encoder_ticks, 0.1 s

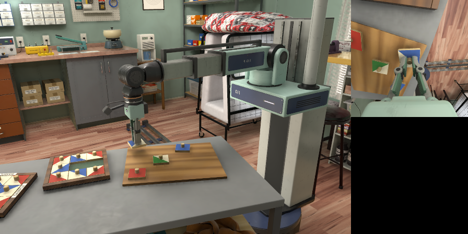R joints -6 90 115 115 0 -90 9, 736 74 64, 0 0 -100, -5 -100 0, 12. Torso joints 582. Base. Camera 1031 948 475, -44 -83 -34, -88 47 -3
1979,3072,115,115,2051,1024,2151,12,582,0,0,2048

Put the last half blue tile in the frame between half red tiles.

1978,3080,139,139,2051,1016,2180,0,582,0,0,2048
